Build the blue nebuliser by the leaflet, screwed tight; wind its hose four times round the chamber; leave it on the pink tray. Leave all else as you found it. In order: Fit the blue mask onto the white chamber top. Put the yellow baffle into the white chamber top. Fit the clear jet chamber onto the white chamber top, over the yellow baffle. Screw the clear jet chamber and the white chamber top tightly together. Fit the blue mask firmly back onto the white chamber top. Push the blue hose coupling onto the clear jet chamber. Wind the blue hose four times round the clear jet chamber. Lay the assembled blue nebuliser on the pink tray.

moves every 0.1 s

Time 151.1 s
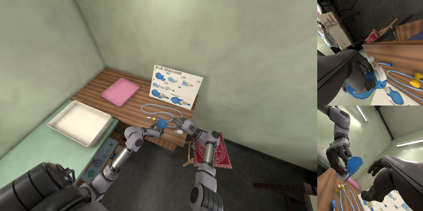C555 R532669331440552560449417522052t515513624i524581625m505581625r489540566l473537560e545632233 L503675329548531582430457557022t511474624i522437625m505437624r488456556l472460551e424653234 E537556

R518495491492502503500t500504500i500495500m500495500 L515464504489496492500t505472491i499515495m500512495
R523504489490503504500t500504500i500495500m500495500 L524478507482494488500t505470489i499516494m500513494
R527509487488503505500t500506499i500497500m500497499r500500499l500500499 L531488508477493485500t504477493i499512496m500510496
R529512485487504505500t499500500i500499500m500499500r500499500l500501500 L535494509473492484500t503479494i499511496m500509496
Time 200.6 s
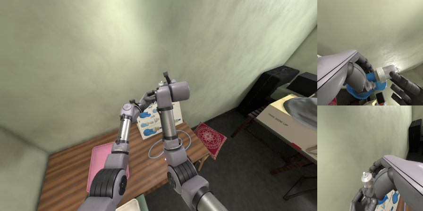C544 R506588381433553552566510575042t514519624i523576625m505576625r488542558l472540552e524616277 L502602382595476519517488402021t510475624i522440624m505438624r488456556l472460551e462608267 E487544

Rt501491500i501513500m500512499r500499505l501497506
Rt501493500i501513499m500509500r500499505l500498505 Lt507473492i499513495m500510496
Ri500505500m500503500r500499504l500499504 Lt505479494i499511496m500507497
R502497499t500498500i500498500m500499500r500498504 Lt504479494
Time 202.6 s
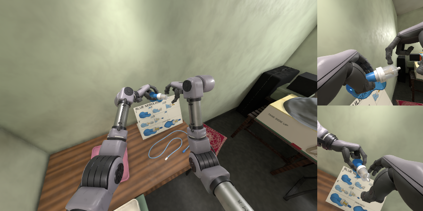C544 R519601372470595510453476585058t515510624i524584625m505584625r489540566l473537559e547615287 L498607384570567525480551416022t509475624i522439624m505438624r488456556l472460551e461592272 E487544

R510515497512470486500
R511516497513470487500 Lt506476493i499511496m500509496
R511515497513470488500 Lt508471491i499510496m500510495
R512515497514470489500i499493501 Lt510466489i499509496m500511494
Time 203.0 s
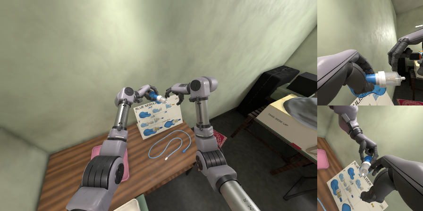C544 R524606371482597519419474552061t515510624i524589625m505584625r489540566l473537559e554615288 L498607384569568524479551417021t505477624i521445622m505438624r488456556l472460551e462593272 E487544

R512512497515470491500i499491501 Li500506497m500512494
R512512497516470492500 Lt512467490m500513494
R510510497517471493500i500495500 Lt512469490i499507497m500514493
R510507498519471495500i500498500 Lm500515492
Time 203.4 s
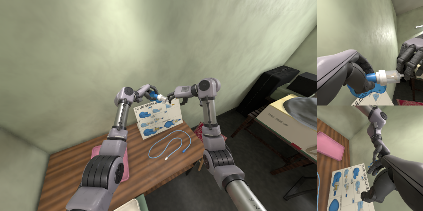C544 R528610370481592534403477509056t515510624i523579626m505583625r489540566l473537559e562615289 L498607384570567525480551417021t509474624i521442623m505436625r488456556l472460551e461592272 E487544

R511504498520471496500i500501500
R511503497521471497500i500503500
R510501496522472499500i500504500 Lt508471490i499510496
R509499496523472501500 Lt504475492i499510497m500513494
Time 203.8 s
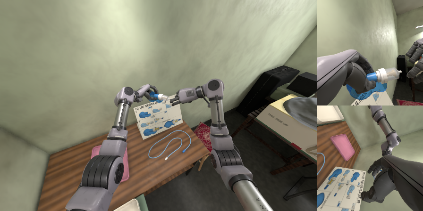C544 R532610370466580550408484464057t515510624i524582626m505583625r489540566l473537559e570615288 L498607384570567524480551416021t512474624i522441624m505437625r488456556l472460551e461592272 E487544

R510497496523473502500 Lt503480495i499508498m500510495
R509495496524474503500
R509493495525476505500 Lt502480494
R509492494525477506500
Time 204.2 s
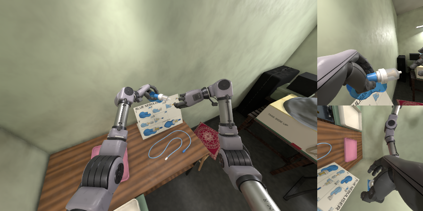C544 R535607368443558558428499431058t515510624i524583626m505583625r489540566l473537559e578613288 L498607384570567525480551416021t511475624i522441624m505437625r488456556l472460551e461592272 E487544

R509490493526477507500
R507488493526479508500
R503488494524481508500
R497491496521485507500
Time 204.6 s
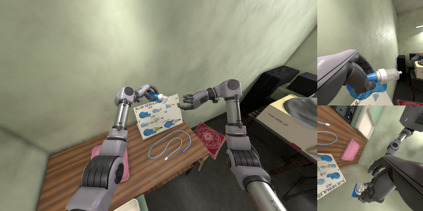C544 R536602365422531555449520416058t515510624i524583626m505583625r489540566l473537559e584612287 L498607384570567524480551416021t510475624i522441624m505437625r488456556l472460551e461592272 E487544

R485494500515489506500
R475499504509493504500
R465502508
R463504510502499500500
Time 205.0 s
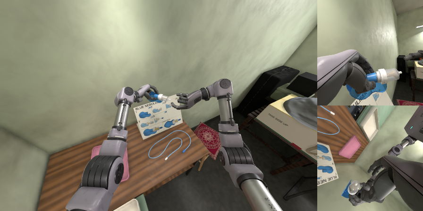C544 R525601367416520551455527415058t515510624i524583626m505583625r489540566l473537559e578611289 L498607384570567525480551416021t510475624i522441624m505437625r488456556l472460551e461592272 E487544

R475503506 Lt502480495i500507498m500511495
hold
hold
hold
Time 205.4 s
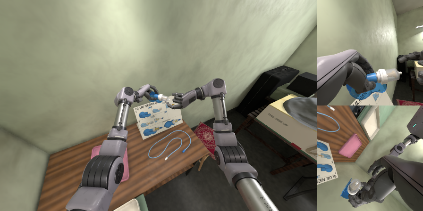C544 R521601368416520551455528415058t515510624i524583626m505583625r489540566l473537559e573611290 L498607384570567524480551416021t510475624i522441624m505437625r488456556l472460551e461592272 E487544

R493498504500499500500 L494496499500501496500t502476493i500508497m500513494r500501500
R486495507501498499500 L490492498500502491500t503470490i499511496m500515493
R482493509501497499500 L486489497500502488500t504467488i499512495m500516491
R483494508501497498500 L488489497500502489500t505469490i499511496m500516492
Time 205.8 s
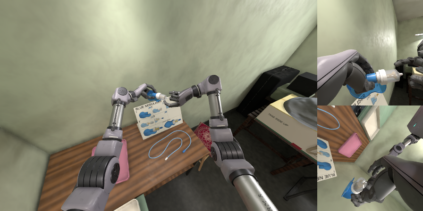C544 R515600371415521548458529414058t515510624i524583626m505583625r489540566l473537559e569607292 L494603383578558523485553417020t508475624i521442624m505437625r488457556l472460551e458593272 E487544

R484498508 L492494498500501493500i499510496
R484501508 Lt506470489
R485503509
R486503508
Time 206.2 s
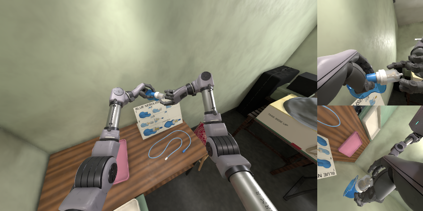C544 R509600374415521547460530414058t515510624i524583626m505583625r489540566l473537559e563600295 L493602383580555523486554417020t508474624i521442624m505437625r488457556l472460551e456594272 E487544

R491502505
hold
hold
Rt500503500i500499499m500499500 Lt507470490m500516491
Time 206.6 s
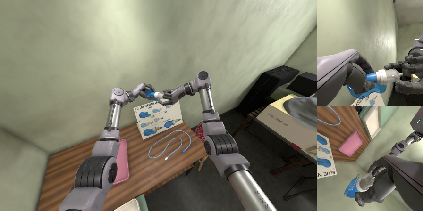C544 R507601375415521548459530414058t515511624i524583626m505583625r489540566l473537559e561599295 L493602383580555523486554417020t508474624i521442624m505437625r488457556l472460551e456594272 E487544

Rt500506500i500495499m500495500
Ri500495500
Rt500505500i500495500m500495500
Rt500504500i500496500m500495500
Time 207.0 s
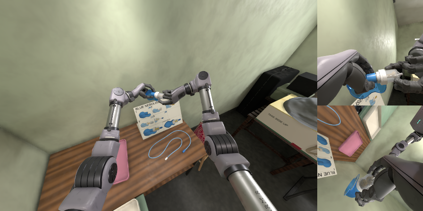C544 R507601375415521548459530414046t515517624i523577625m505578625r489540566l473537559e561599295 L493602383580555523486554417020t508475624i521442624m505437624r488457556l472460551e456594272 E487544

Ri500495500m500495500
Rt500503500m500496500
Rt500503500i500496500m500496500
Rt500503500i500496500m500496500
Rt500503500i500496500m500496500
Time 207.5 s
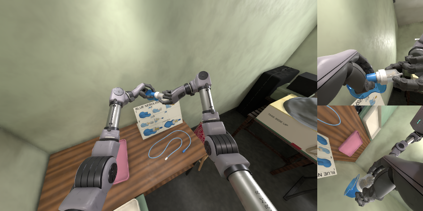C544 R507601375415521548459530414035t515521624i523571625m505571625r489540566l473537559e561599295 L493602383580555523486554417020t508475624i521442624m505437624r488457556l472460551e456594272 E487544

Rt500503500i500496500m500496500
Rt500504500i500499500m500496500
Rt500499500i500501500m500496500
Rm500496500
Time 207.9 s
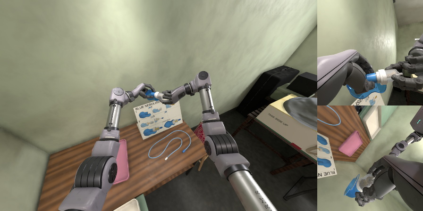C544 R507601375415521548459530414032t515521624i523571625m505567625r489540566l473537559e561599295 L493602383580555523486554417020t508475624i521442624m505437624r488457556l472460551e456594272 E487544

Rt501508499i500496499m500497499
Rt502527493i499487497m500491496r500501498l500501498
Rt502530491i499486497m500490495r500500497l500500497
Rt503530490i499485496m500487495r500500497
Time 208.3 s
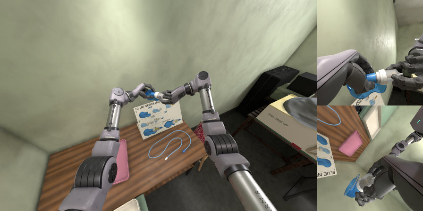C544 R507601375415521548459530414027t514525624i522569625m505566625r489540564l473538557e561599295 L493602383580555523486554417020t508475624i521442624m505437624r488457556l472460551e456594272 E487544

Rt504530489i499484495m500486494r500500497l500500498
Ri499483495r500500497l500500498
Rr500500497l500500498
R500500500497500502500r500500497l500500498
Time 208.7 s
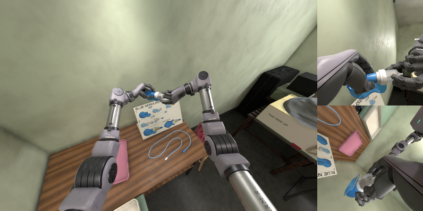C544 R507600375415521548459530414027t514526624i522569625m505566625r489540560l473537555e561599295 L493602383580555523486554417020t508475624i521442624m505437624r488457556l472460551e456594272 E487544

R500500501483504510500 L500500500502500499500t508469490i499509497m500517491
R500500501468508518500r500501498l500501498 L500500499503499498500
R500501500459510523500t505532488i499482495m500485494r500501498l500501498 L500501499503499497500
R500501499457511525500t505536485i498480493m500483492 L501500499503499497500
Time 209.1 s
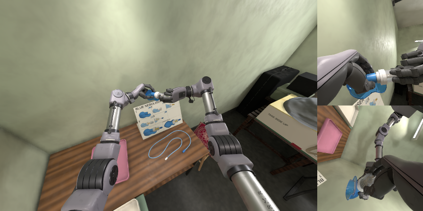C544 R507600375415522548448480417027t514526624i522569625m505566625r488541557l473538552e564600295 L493602383581552525488557419021t509475624i521442624m505437624r488457556l472460551e456597271 E487544

R499501500456511525500t506540482i498478492m500481491r500501499l500501499 L500500499504499498500t507465486i499512495m500519489
R500501500456511525500t507541481i498477492l500501499 L500500499504499498500t508461484i499514494m500521488
R500501500457511525500r500502499 L500501499504499498500t509458481i499515494m500522487
R499501500457511526500m500480490l500501499 L500500500504499497500t509460483i499514494
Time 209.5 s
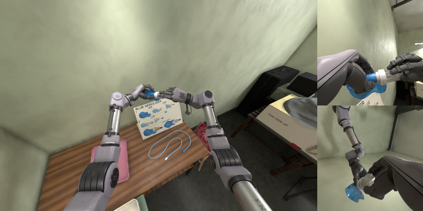C544 R507600375415522547455422457026t514526624i522569625m505566625r488543556l472539551e569615288 L492602382582549529491562422020t508474624i521442624m505437624r488457556l472460551e456601270 E487544

R499501499458511525500 L500500499504499497500t508468488i499510496m500518490r500499499
R499501499457511525500 L500500500504499498500t508470490i499509497m500517491
R499502499458511524500 L501501499503499498500t509466487i499511496m500519489
R498502500459511523500 L501500500503499498500t509459482i499514494m500522487r500500501
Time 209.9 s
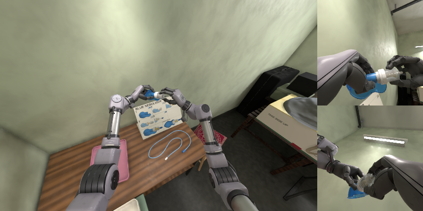C544 R507601375415523547483403516026t514526624i522569625m505566625r488543556l472540551e570632276 L492602382583545533494566425020t509474624i521442624m505437624r488456555l472460551e456603269 E487544

R498502500462510522500 L501499500503499498500t509458481i499515494
R498501499466510521500 L501499500504499498500
R499501499467509519500 L501499500503499498500
R499500499467509518500 L501500500503499498500
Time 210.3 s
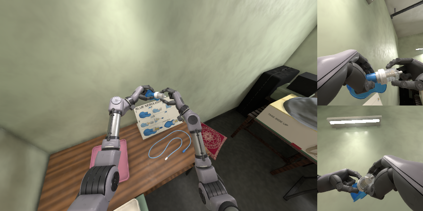C544 R507601375414521546513422561026t514526624i522569625m505566624r488543556l472540551e558642266 L492602382584541535496569428020t508474624i521442624m505437624r488456556l472460551e456605268 E487544

R499499500466509519500t509541480m500480491 L501499500503499498500
R498500500465510520500 L501499500504499498500
R498500500462510521500 L501500500504499498500
R498500500459511522500 L501501500504499498500
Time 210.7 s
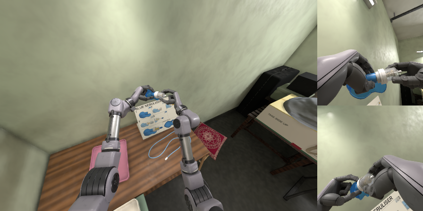C544 R507601375414520547539467586026t516526624i522569625m505566624r488543556l472540551e543642261 L492602382585537538499573431020t509474624i521442624m505437624r488456556l472460551e455607268 E487544

R498500500457511523500 L501501500504499498500
R498500499456511524500 L501501500504499498500
R499499499455511525500 L501501500504499498500m500523486
R499499500455511524500 L501501500504499498500
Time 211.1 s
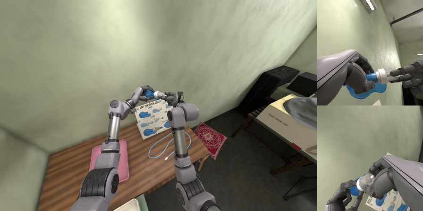C544 R507601375414520548552536578026t516526624i523570625m505566625r488543556l472540551e534635266 L492602382585532542502576435020t509474624i521442624m505437624r488456556l472460551e455608267 E487544

R499499500456510524500 L501501500503499498500
R499499500463508519500 L501501499503500498500
R499499499480504510500t505540481i498476492
R499499499493501503500
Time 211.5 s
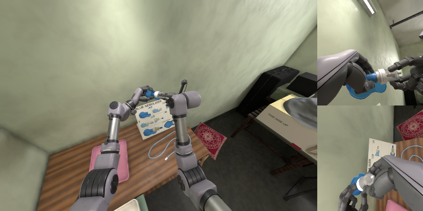C544 R507601375415520548546573550026t516526624i523570625m505566625r488543556l472540551e535626275 L492602382585529543504578438020t509474624i521442624m505437624r488456556l472460551e454609267 E487544

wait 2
Rt505539482i498477492m500481491
Rt505536484i498478493m500483492
Rt504535486i498479494m500483493
Rt504533486m500484493
Rt504532487i498480494m500485493
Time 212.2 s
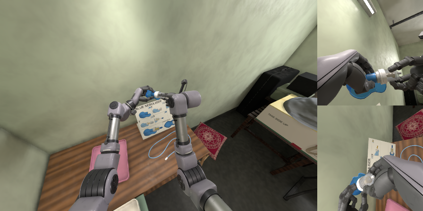C544 R507601375415521548546573550027t515526624i523570625m505566625r488543556l472540551e535625275 L492602382585529543504578438020t509474624i521442624m505437624r488456556l472460551e454609267 E487544

Rt504532488
Rt504531488i498481494m500485494 Lt509462484m500520489
Lt507469489i499507498m500520487
Lt504490500i501488504m500522478r500501501l500500501
Lt504513503i503469504m500522465r500501502l500501503
Lt501529500i504460501m500517457r500504505l500501504
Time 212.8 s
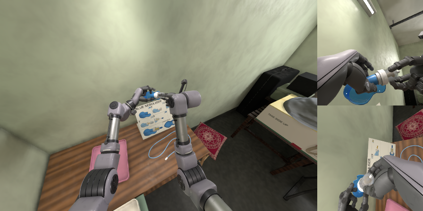C544 R507601375415521548546573550027t515526624i523570625m505566625r488543556l472540551e535625275 L492602382585529543504579438036t511487626i523420629m505453601r488458557l472460553e454609267 E487544

Lt501527497i503468497m500510464r500501506l500501504
Lt504522497i502483496m500501487r500501504l500501505
R500500500 Li501493498m500501494r500500503l500501504
Lt503504499m500500497r500500504l500501503
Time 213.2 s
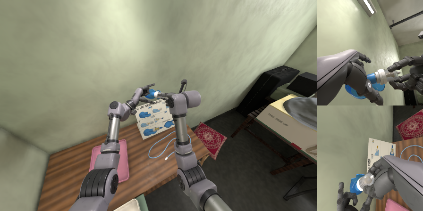C544 R507601375415521548546573550027t515526624i523570625m505566625r488543556l472540551e534625275 L492602382585529543504578438070t515511623i526395625m505457576r489459563l473462558e454609267 E487544

Lr500500504l500501502
Lr500500505
Lr500501504
hold
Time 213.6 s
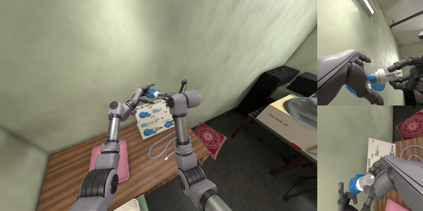C544 R507601375415521548546573550026t515526624i523570625m505565625r488543556l472540551e534625275 L492602382585529543504578438071t515512623i526395625m505456574r489460568l473463560e454609267 E487544

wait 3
Rt504530489m500486494 Lr500501499
hold
hold
Lr500500499
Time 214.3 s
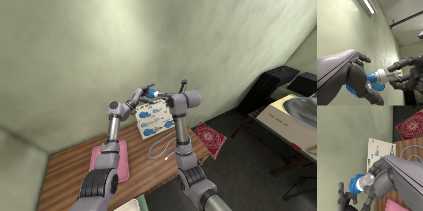C544 R507601375415521548546573550027t515526624i523569625m505565625r488543556l472540551e534625275 L492602382585529543504578438071t515512623i526395625m505456574r489461567l473463560e454609267 E487544

hold
Lr500499499
hold
hold
Lr500499500
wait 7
Lr500501500
hold
hold
hold
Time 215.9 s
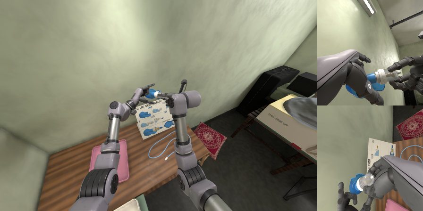C544 R507601375415521548546573550027t515526624i522569625m505565625r488543556l472540551e534625275 L492602382585529543504578438071t515512623i526395625m505456574r489460566l473463560e454609267 E487544

hold
Lr500500501
hold
hold
hold
Lr500499500
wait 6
Lr500501500
hold
hold
hold
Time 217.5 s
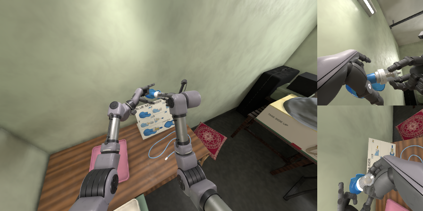C544 R507601375415521548546573550027t515526624i522569625m505565625r488543556l472540551e534625275 L492602382585529543504578438071t515512623i526395625m505456574r489460566l473463560e454609267 E487544

hold
hold
hold
hold
hold
Lr500499501
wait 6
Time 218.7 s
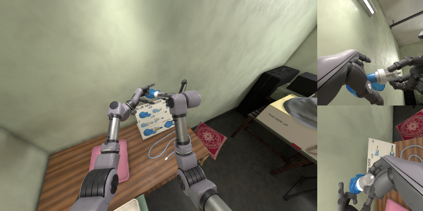C544 R507601375415521548546573550027t515526624i522569625m505565625r488543556l472540551e534625275 L492602382585529543504578438071t515512623i526395625m505456574r489459567l473463560e454609267 E487544

L505500499499500504500t500496501i500501500
L509499497499500507500t500491502i499504501
L512498496499501509500t500488501i499507501r500501500
L512499496499501509500t500487501i499509501
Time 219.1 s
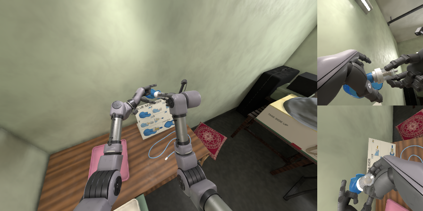C544 R507601375415521548546573550027t515526624i522569625m505565625r488543556l472540551e534625275 L495602381583537542498578437061t515504624i525400626m505456574r489460567l473463560e457610266 E487544

L511498496499501510500t500489500i499510500
L510498496498501509500t500489500i499510500
L507499497t500495500i499510500
Lt500495500i499510500
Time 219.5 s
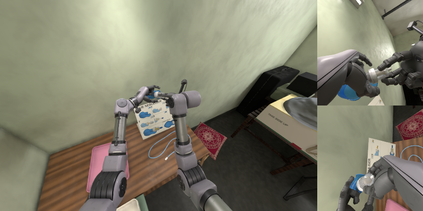C544 R507601375415521548546573550026t515526624i522569625m505565625r488543556l472540551e534625275 L499602379579547540488576436041t515491625i524413626m505456574r489460567l473463560e462610266 E487544

Rt503530489m500487495 Lt500490500i499508500m500500499r500499499l500500499
Lt501477497i498518498m500500497r500500497l500500497
Lt503465491i498530492
Lt504460486i497536487m500500497r500500497l500500497
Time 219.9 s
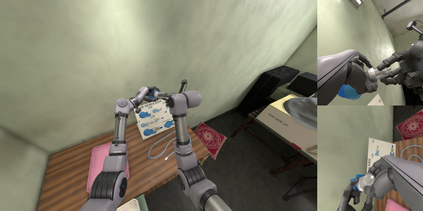C544 R507601375415521548546573550026t514526624i522569625m505565625r488543556l472540551e535625275 L499602379579547540488575436021t515478624i523427625m505456572r489460564l473462557e462611266 E487544

Lt504463486i497533487m500500497r500500497
Lt506460484i497537485m500500497r500500497l500500498
Li497537484m500500497r500500497l500500498
Lm500500497r500500497l500500498
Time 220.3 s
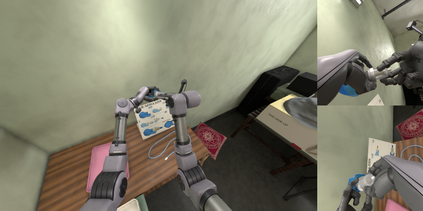C544 R507601375415521548546573550026t514526624i522569625m505565625r488543556l472540551e534625275 L499602379579547540488575436020t512476624i523428625m505456568r489460561l473462555e462611266 E487544

Lt508460483m500500497l500499498
Lm500500497r500499497l500499498
R501499500499500501500t506535486i498479493m500484493 Lt509458482i497538483m500500497l500499498
R501499500494502503500t506539482i498476491m500482491 L500500500501500500500t509457481i497540482m500499498
